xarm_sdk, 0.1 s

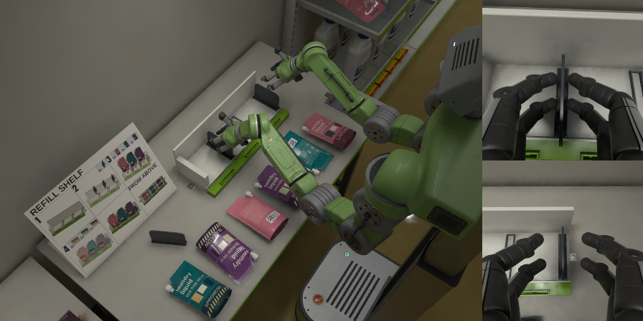R 670 -222 986, 64 -2 -77, 0 -100 3, 46, tips 19 -30 147, 18 31 147, -18 31 147, -18 -30 147. L 691 68 900, 64 1 -76, 0 -100 -1, 12, tips 18 14 146, 18 -14 146, -18 -14 146, -18 13 146. Base. Camera 46 801 2195, 34 -45 -83, -80 -60 0
right.set_servo_cartesian([670.0, -221.7, 985.9, 178.1, -39.6, 1.1])
right.set_gripper_position(307)
right.move_thumb(18.6, -30.3, 146.9)
right.move_index(18.4, 31.3, 146.8)
right.move_middle(-18.4, 31.0, 146.7)
right.move_ring(-18.4, -30.5, 146.6)
left.set_servo_cartesian([691.2, 68.1, 899.6, -179.6, -40.1, 0.0])
left.set_gripper_position(80)
left.move_thumb(18.4, 13.8, 145.8)
left.move_index(18.4, -14.1, 145.7)
left.move_middle(-18.4, -14.2, 145.5)
left.move_ring(-18.4, 12.6, 145.7)
base.move(0.0, 0.0, 0.0)

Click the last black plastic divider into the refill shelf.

right.set_servo_cartesian([669.4, -221.8, 986.3, 178.0, -39.7, 1.1])
right.set_gripper_position(311)
right.move_thumb(18.6, -30.6, 147.0)
right.move_index(18.4, 31.6, 146.9)
right.move_middle(-18.4, 30.8, 146.4)
right.move_ring(-18.4, -30.9, 147.2)
left.set_servo_cartesian([685.2, 67.7, 927.3, -179.5, -40.0, -0.1])
left.set_gripper_position(292)
left.move_thumb(18.4, 30.6, 146.8)
left.move_index(18.4, -30.2, 146.7)
left.move_middle(-18.4, -30.4, 146.5)
left.move_ring(-18.4, 30.5, 146.7)
base.move(-0.1, -0.1, 0.0)
